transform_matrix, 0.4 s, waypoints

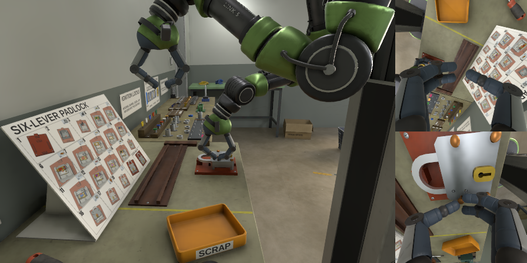R 326 -111 48, -1 12 -99, -100 1 2, 3, tips 0 -11 130, 12 11 131, -12 7 130. L 456 58 305, 0 0 -100, 95 33 0, 15, tips 0 17 129, 12 -15 131, -12 -15 131. Base. Camera 330 602 372, 8 -95 -30, -100 -8 -2
right matrix: -0.015 -1.000 -0.015 0.326 -0.993 0.013 0.117 -0.111 -0.117 0.016 -0.993 0.048; gripper: 0.003; thumb: 0.000 -0.011 0.130; index: 0.012 0.011 0.131; middle: -0.012 0.007 0.130
left matrix: -0.327 0.945 -0.003 0.456 0.945 0.327 -0.004 0.058 -0.003 -0.004 -1.000 0.305; gripper: 0.015; thumb: 0.000 0.017 0.129; index: 0.012 -0.015 0.131; middle: -0.012 -0.015 0.131
base: 0.000 0.000 0.000

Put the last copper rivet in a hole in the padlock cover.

right matrix: -0.015 -1.000 -0.014 0.326 -0.993 0.013 0.117 -0.111 -0.117 0.015 -0.993 0.047; gripper: 0.002; thumb: 0.000 -0.012 0.130; index: 0.012 0.010 0.131; middle: -0.012 0.008 0.130
left matrix: -0.327 0.945 -0.003 0.456 0.945 0.327 -0.008 0.058 -0.006 -0.005 -1.000 0.305; thumb: 0.000 0.016 0.129; middle: -0.012 -0.016 0.131
